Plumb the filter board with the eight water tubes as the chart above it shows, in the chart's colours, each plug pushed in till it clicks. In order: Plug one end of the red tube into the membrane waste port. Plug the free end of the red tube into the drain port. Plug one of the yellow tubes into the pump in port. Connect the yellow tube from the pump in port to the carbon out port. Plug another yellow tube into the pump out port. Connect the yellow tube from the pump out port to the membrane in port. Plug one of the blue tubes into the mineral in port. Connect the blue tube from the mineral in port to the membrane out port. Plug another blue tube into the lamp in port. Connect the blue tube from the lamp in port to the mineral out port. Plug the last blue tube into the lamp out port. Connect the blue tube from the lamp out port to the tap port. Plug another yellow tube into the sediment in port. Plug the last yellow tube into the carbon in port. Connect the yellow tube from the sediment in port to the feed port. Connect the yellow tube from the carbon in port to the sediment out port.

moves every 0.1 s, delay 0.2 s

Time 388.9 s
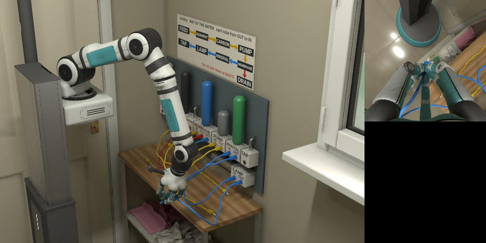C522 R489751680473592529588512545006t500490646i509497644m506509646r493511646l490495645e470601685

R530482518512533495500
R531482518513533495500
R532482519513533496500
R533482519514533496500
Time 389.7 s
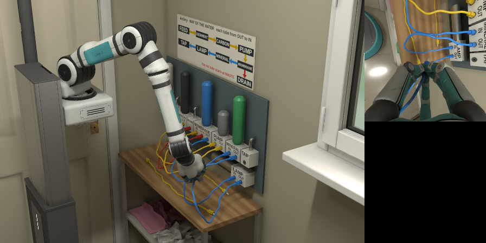C522 R519736696530576558588501453006t500490646i509497644m506509646r493511646l489495645e466596684

R544493528516532498500
R541499526515528498500
R533504521512522498500t500528477l536519462
R523505515508516498500
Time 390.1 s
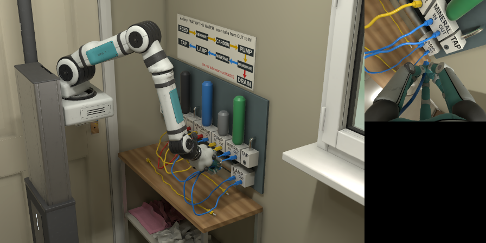C522 R541731708561560552554516417003t500493644i507499643m504509645r494511646l491492645e473598693

R514504510505511499500
R507503507503506499500i466509467
R503501504502503499500t500525480i469508471m480469467r522468465l534517466
R501500502t500503498i495500498m496491495r506490494l508507495
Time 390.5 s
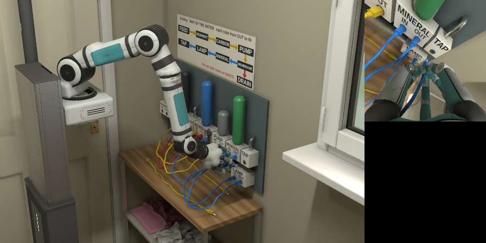C522 R551733713571554544537525410003t500493644i507499643m504509645r494511646l490492646e477602697

R500499501500501500500t500512492i484503489m490482486r513481485l519511486
Rt500519486i475506480m484475476r518473475l528514476
Rt500521485i474507478m483474475r519472473l530515474
Rm483474475
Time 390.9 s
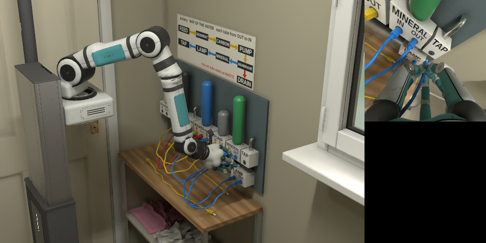C522 R552733714573553543534526410004t500492645i507499644m504509645r493511647l489493646e478603699

Rt500521484i474507478m483473474r520472472l531515473
Ri473507477l531515472
hold
R498499500501500499500t500519486i476506481m485475477r519474475l529514476
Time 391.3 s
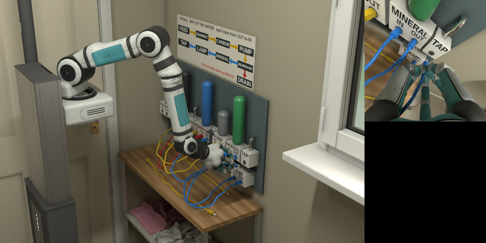C522 R552733714573553543534526410003t500493645i507499643m503508645r493510646l490493646e478603699

R498500499502500497500
R498501499503500494500
R499502499505500491500
R499502499507500489500
